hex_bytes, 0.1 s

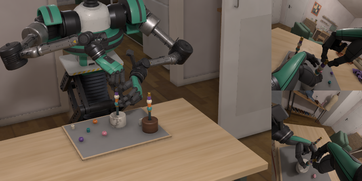R -108 712 1614, 1 100 0, 90 -1 -44, 6, tips 14 35 124, 24 56 126, 6 54 125, -10 42 58, -22 41 52. L -103 770 1615, -76 42 -50, -55 -1 83, 31, tips 15 -24 124, 24 -70 125, 6 -70 125, -10 -40 66, -21 -39 60. Base. Camera 884, -2 41 91, 100 4 0

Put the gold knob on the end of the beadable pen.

800800800800800800FFF8008147F3800800800800800800800800800800800800800800800800800800C3C800800800800800800800800800800800800800800800800800800
